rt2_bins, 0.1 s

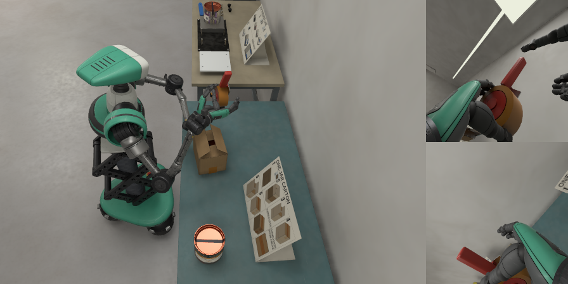R 525 -188 1267, 40 89 24, 91 -34 -25, 96, tips 15 -12 123, 21 106 124, 4 107 125, -13 107 122, -28 105 102. L 529 -82 1164, 98 9 16, 18 -55 -81, 96, tips 15 7 124, 20 -113 119, 3 -110 123, -13 -107 121, -28 -106 101. Base. Camera 194 -1206 2209, 17 62 -77, 97 -22 4

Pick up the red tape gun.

0 131 132 136 128 130 129 0 128 128 128 128 128 128 128 128 128 128 128 128 128 128 128 128 128 128 128 128 128 19 128 128 128 128 128 128 128 128 128 128 128 128 128 128 128 128 128 128
